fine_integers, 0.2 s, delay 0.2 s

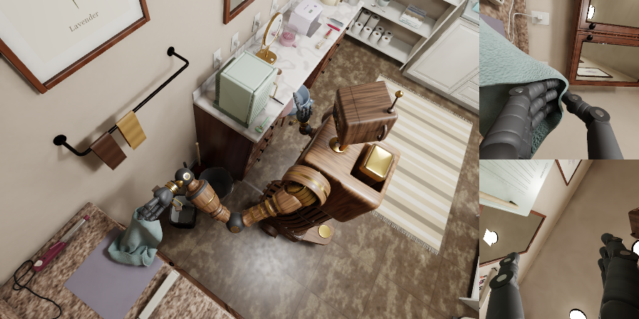R 314 -254 1057, 44 9 90, -75 58 31, 126, tips 0 -75 145, 23 74 147, 0 74 147, -23 74 147. L 542 714 1116, 5 99 9, 0 -9 100, 3, tips 0 10 144, 23 -10 146, 0 -11 147, -23 -9 147. Camera 197 712 2105, 16 -40 -90, -82 -56 10
31413,-25384,105713,1343,4586,9459,12610,0,-7534,14507,2303,7371,14671,0,7371,14671,-2303,7372,14670,54240,71363,111627,516,20950,22911,327,0,1015,14408,2303,-955,14633,0,-1082,14712,-2303,-924,14653

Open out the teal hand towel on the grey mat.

31392,-25383,105720,1339,4587,9464,12610,0,-7528,14510,2303,7360,14675,0,7360,14675,-2303,7360,14675,54208,70697,118027,558,21257,22549,111,0,1011,14411,2303,-878,14633,0,-823,14610,-2303,-844,14623
